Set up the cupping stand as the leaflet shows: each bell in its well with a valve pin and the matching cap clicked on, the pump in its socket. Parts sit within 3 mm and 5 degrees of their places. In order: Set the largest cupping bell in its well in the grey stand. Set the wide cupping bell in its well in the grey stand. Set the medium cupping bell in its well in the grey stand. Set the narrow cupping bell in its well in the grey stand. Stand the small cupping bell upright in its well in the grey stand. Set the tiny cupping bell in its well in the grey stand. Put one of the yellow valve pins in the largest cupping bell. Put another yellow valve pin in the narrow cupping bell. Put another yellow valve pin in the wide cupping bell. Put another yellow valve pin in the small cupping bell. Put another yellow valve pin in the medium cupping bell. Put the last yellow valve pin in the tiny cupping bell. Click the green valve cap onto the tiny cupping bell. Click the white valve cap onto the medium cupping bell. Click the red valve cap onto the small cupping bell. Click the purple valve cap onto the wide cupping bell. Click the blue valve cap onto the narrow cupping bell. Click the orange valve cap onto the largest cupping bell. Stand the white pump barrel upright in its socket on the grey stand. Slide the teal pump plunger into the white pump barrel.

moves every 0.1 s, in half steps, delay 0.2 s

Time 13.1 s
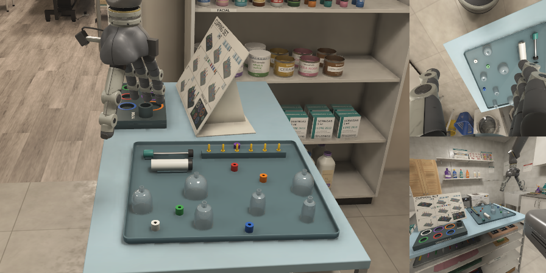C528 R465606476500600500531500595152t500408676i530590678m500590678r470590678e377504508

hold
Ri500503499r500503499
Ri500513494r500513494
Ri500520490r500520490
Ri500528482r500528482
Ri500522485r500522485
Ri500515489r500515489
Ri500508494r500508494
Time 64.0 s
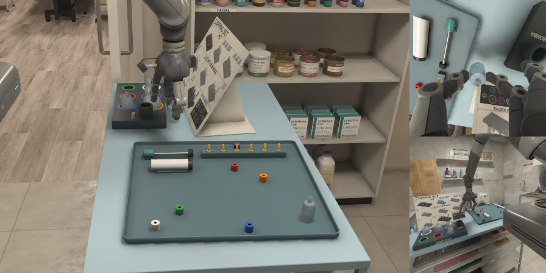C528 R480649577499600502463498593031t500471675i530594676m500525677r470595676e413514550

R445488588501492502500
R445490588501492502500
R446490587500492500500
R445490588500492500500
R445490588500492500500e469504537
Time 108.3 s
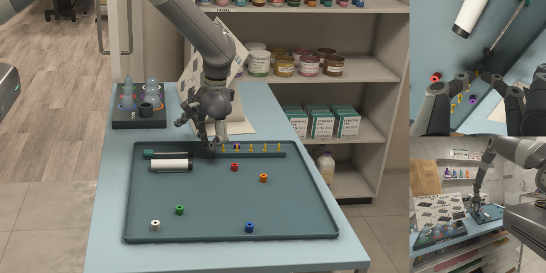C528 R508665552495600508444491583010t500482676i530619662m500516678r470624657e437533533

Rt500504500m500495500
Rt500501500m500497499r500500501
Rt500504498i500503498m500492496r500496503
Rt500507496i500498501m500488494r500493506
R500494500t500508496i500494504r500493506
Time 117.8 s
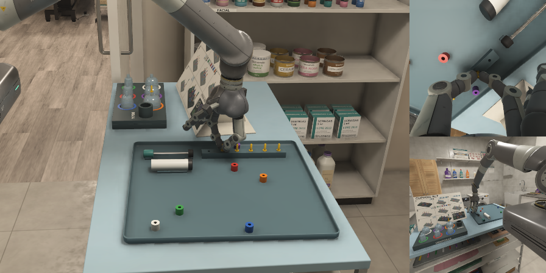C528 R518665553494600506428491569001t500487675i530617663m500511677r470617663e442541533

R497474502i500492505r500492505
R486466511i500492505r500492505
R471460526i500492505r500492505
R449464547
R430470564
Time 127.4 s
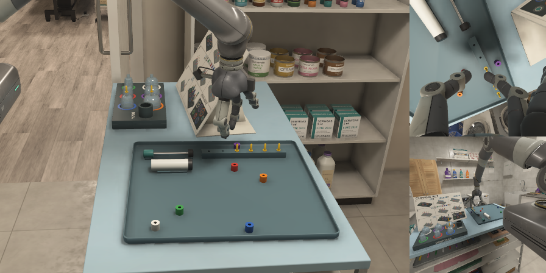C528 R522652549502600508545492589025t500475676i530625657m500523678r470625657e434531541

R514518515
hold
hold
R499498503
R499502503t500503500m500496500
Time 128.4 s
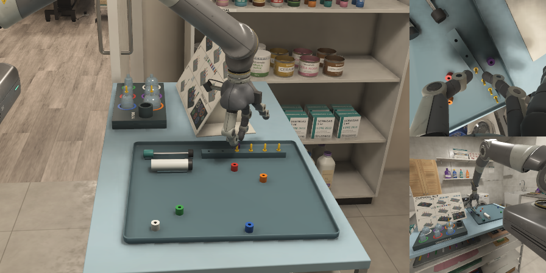C528 R528661554505600507550491586018t500478676i530625657m500519678r470625657e440542544

R500512500t500504500m500495500
R500506500t500504500m500495500
Rt500504500m500495500
Rt500504500m500495500
Rt500499500m500499500
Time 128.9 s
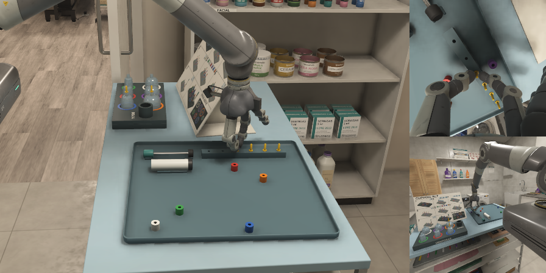C528 R528665554505600508550491586005t500483675i530625657m500512678r470625657e441544544

Rt500502499i500498502m500495498r500498502
Rt500505498i500493506m500491496r500493506
Rt500508497i500493506m500489495
Ri500492506r500492506
Rt500508497i500492506m500489495r500492506
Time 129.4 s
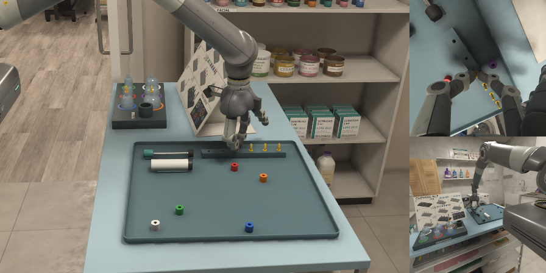C528 R528665554505600508550491586002t500484676i530621660m500509678r470621660e441544544

R500494500i500492506r500492506
R500488500i500492505r500492505
R499480498i500492505r500492505
R496474498i500492505r500492505
R482464495i500492505r500492505
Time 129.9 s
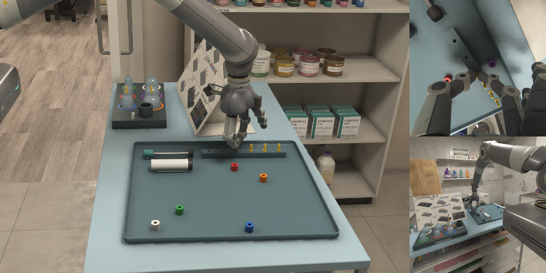C528 R528664554505600508550491586001t500485675i530611668m500509678r470611668e440543544

R466456491i500492505r500492505
R446444490
R430436488i500496502r500495502
R420434494e433422500
R418438505e429428505
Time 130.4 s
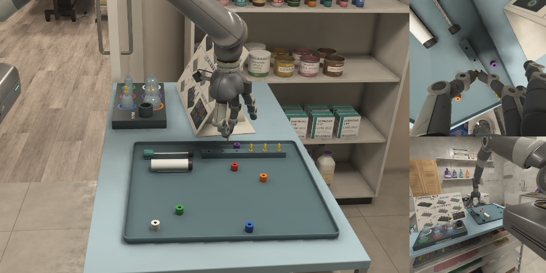C528 R521653552505600508550491586001t500485675i530599675m500509678r470600675e433531543

R418450529i500499500r500498501
R423460550
R434468571i500498500
R445474585
R454482591
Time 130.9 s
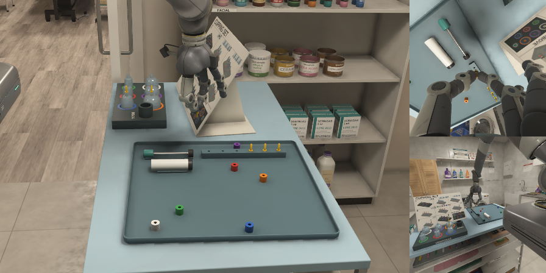C528 R497637559506600508550490586001t500485675i530596676m500509678r470595676e414512544

R459486595
R462488596
R462492596e475502540
R460498597
R461504599
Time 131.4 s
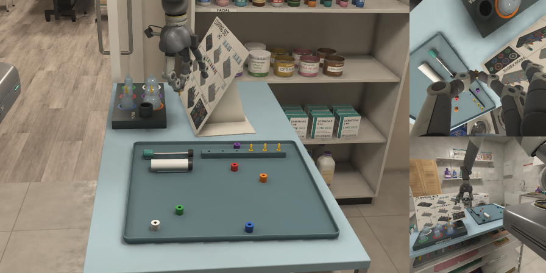C528 R485632584505600507550491586001t500485675i530595676m500509678r470595676e404509551

R463508598
R462512596
R461516594
R461520594
R462524593
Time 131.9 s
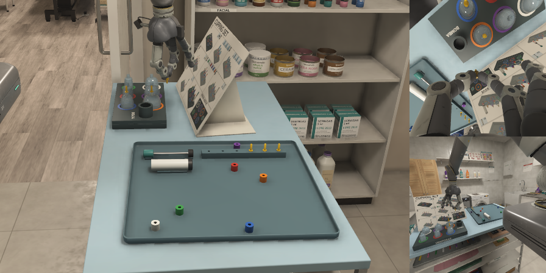C528 R474634611505600507550491586001t500485675i530595676m500509678r470595676e399512563

R461526591e486530549
R461528587e485532550
R464530580502498499500e488532544
R472530561
R483524537
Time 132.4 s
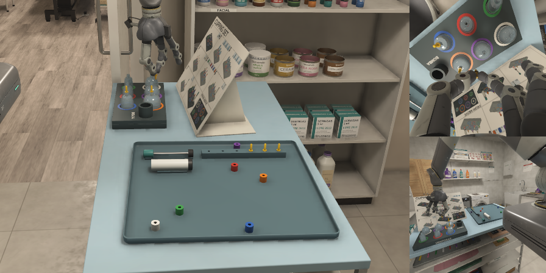C528 R464641634505600507550492586001t500485675i530595676m500509678r470595676e396520576

R491512515
hold
hold
R502500499
hold
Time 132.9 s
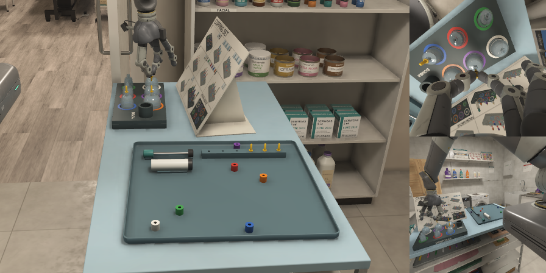C528 R459646644505600507549491587001t500485675i530595676m500509678r470595676e395524582

R500504500
R499508498
R501512497
R502512499
R500508500
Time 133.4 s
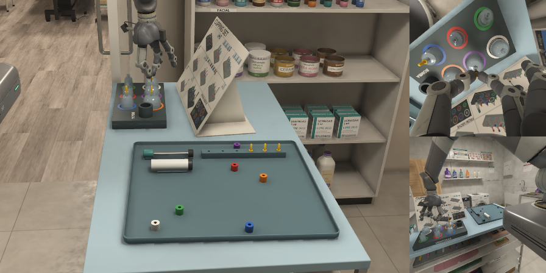C528 R459647644505600508549491587001t500485675i530595676m500509678r470595676e395525582

hold
hold
hold
R500506500
R500512500
R499512498
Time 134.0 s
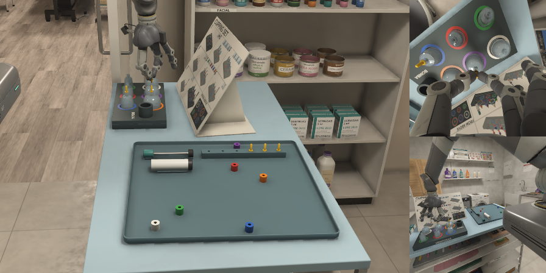C528 R459649644505600508549491587001t500485675i530595676m500509678r470595676e395525582

R501508497
R500504500
hold
R500502500
hold
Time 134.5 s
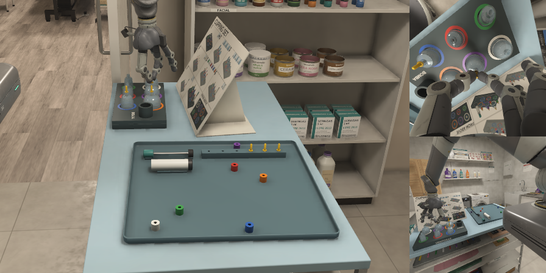C528 R459651644505600508549491587001t500485675i530595676m500509678r470595676e396526583

Rt500505498m500492497
R500500500t500502499m500497499
R500498500t500499500m500501500
Rt500498500m500502500
R501494497t500497500m500503500
R502480489t500495500m500504500
R507464477t500490500i500514493m500512500r500515492
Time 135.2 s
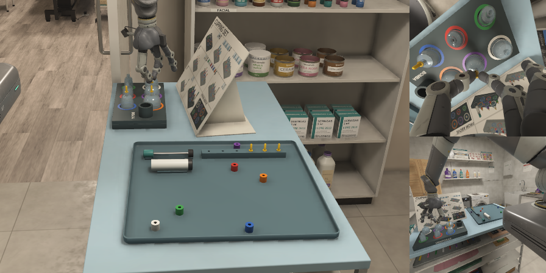C528 R459651644505600508549491587004t500484676i530595676m500511678r470595676e396526583

R516454451t500493500i500520489r500519489
R525448427i500517490m500508500r500519489
R531450411t500498500i500515489r500516489
R534456405i500512491r500512491
R538462404e503468453
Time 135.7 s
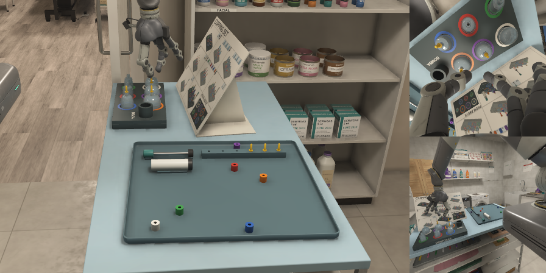C528 R464640631505600508549490587024t500475676i530613666m500523678r470614666e395518575

R540466403i500506496r500505496
R543470404
R544474403
R546480402498502501500i500501499
R546484402
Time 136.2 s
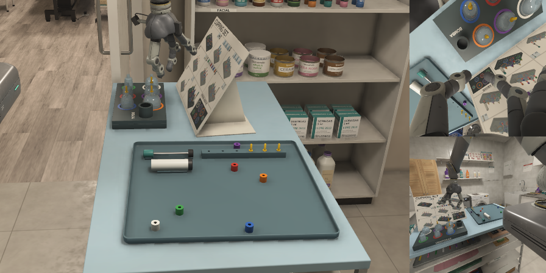C528 R475630604505600508549490587025t500475676i530624658m500523678r470624658e397509560

R547486403
R550488404
R553492404e524504475
R556496405e529510479
R556504409
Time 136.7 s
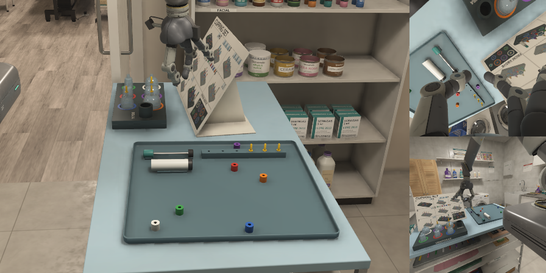C528 R487626580505600508549491586025t500475676i530623658m500523678r470624657e402507549

R562510411
R566524417
R571536429
R576552449
R578566469
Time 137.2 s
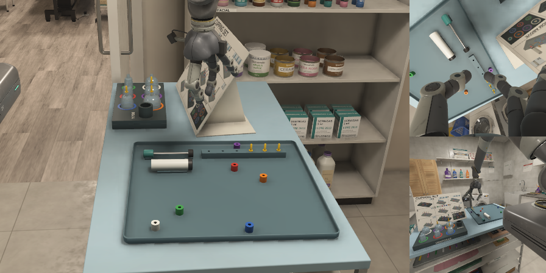C528 R505629553504600508549491587025t500475676i530623658m500523678r470624657e414512543

R578574493
R579574509
R576570522501502497500
R569566530
R554552529
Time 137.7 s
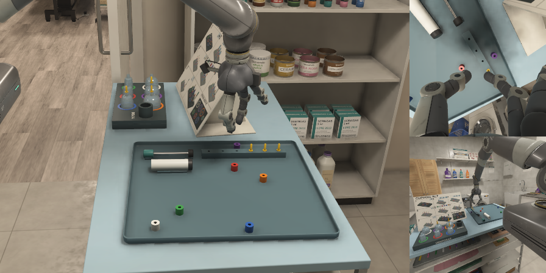C528 R527648549503600507550492586025t500475676i530623658m500523678r470624657e434532541

R537536524
R517516515
R504504507
hold
hold
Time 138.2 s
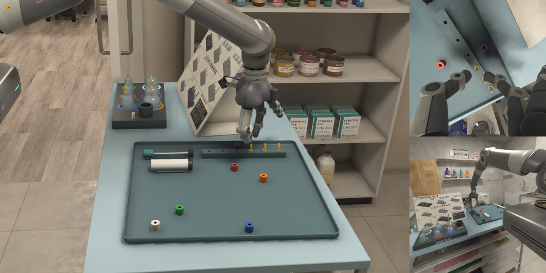C528 R538658554504600507550491586025t500475676i530623658m500523678r470624657e444550543

hold
hold
R501512502t500504500i500501499m500495500e503510508
R503524501
R500530500t500504500m500495500
R500524500t500504500m500495500
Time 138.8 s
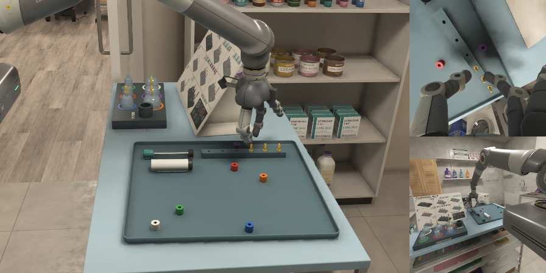C528 R538659554505600508550491586024t500475676i530623658m500522678r470624657e444550543

R500516500t500504500i500502498m500495500
R500512500t500504500m500495500
R500508500t500504500m500495500
Rt500504500m500495500
Rt500504500m500494500
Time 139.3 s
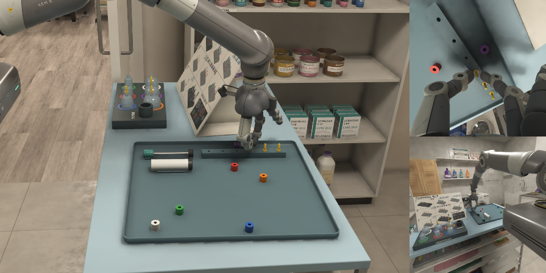C528 R538665554505600508550491586010t500481676i530622659m500515678r470624657e446554544

Rt500504501m500495500
Rt500501500m500497499
Rt500503498i500501499m500494496r500498502
Rt500506496i500497502m500489494r500494505
Rt500507496i500493506m500488494r500493506
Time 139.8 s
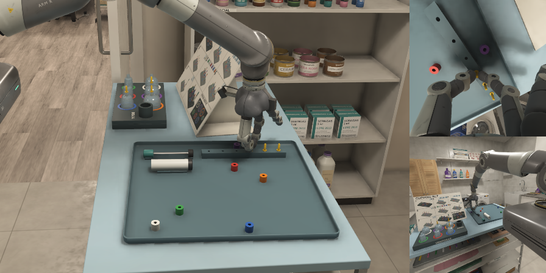C528 R538665554505600508550491586002t500484677i530622660m500510679r470624657e446554544

Rt500507497i500492506r500492506
R500494500i500494504m500489496r500492506
R500486500i500495503r500492506
R500480500i500493504r500492505
R496474498i500492505r500492505
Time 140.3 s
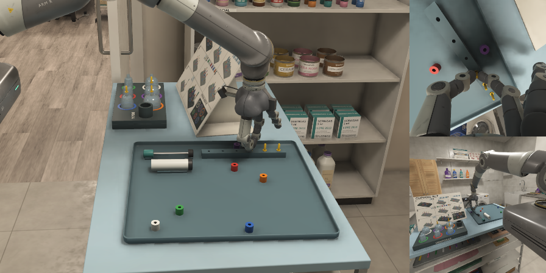C528 R538665554505600508550491586001t500485675i530612667m500509678r470615665e446554544

R480466494i500492505r500492505
R459458488i500493504r500492505
R437450483r500492504
R422442481
R416438487i500498501
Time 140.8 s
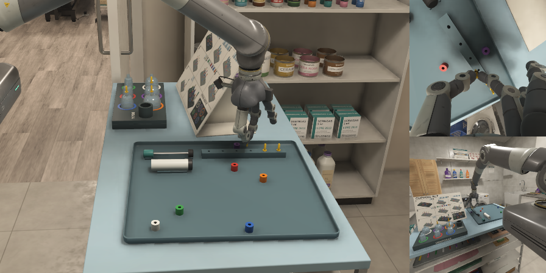C528 R535658554505600508550491586001t500485675i530603673m500509678r470605671e441544543

R412438497i500498501r500496502e431418504
R414442515e428428510
R416448535e429438512
R419458552e434448516
R421472565499498503500e441460519
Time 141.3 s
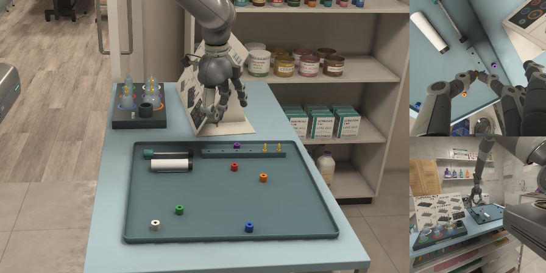C528 R511641552506599508550490586001t500485675i530598675m500509678r470596676e423520543

R423484573
R425492576
R428496580
R429498581
R432500584
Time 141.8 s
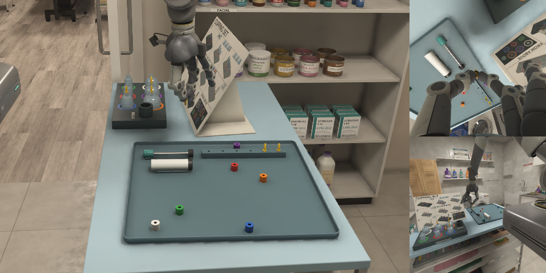C528 R489634569506600508549490586001t500485675i530598675m500509678r470595677e406508547

R435504584
R436506586
R440506588
R441508590e473506539
R444510591
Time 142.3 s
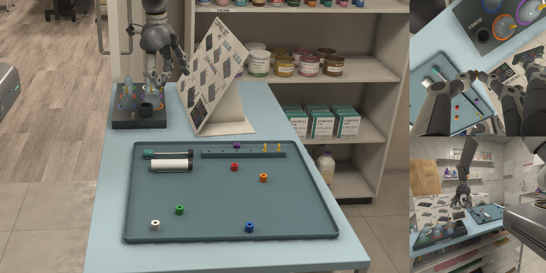C528 R470634593505600508550491586001t500485675i530598675m500509678r470595677e395505554

R447510591
R448512593
R447516591
R446520589
R445526585
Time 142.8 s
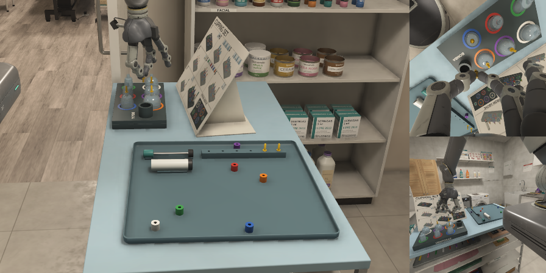C528 R456637615505600508550491586001t500485675i530598675m500509678r470595677e389508565

R450530577
R461528558e484526539
R475524535
R488514515
hold
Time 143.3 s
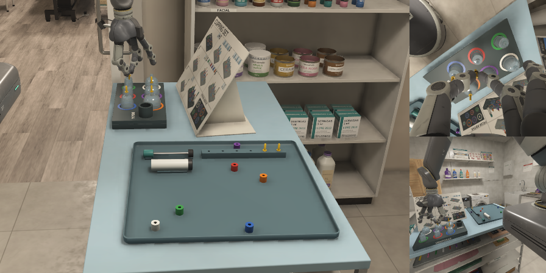C528 R441643638505600507549491586001t500485675i530598675m500509678r470595677e384515577

hold
hold
R500504500
R500508500
R500512500502500499500
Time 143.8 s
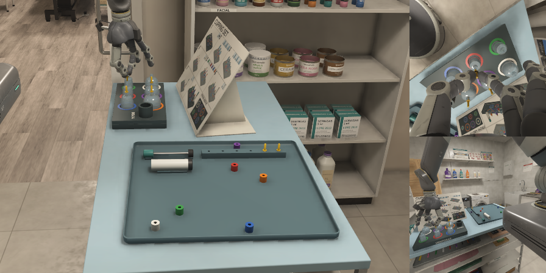C528 R439646642505600508549491586001t500485675i530598675m500509678r470595677e383516578

R499512498
R499508498
hold
hold
hold
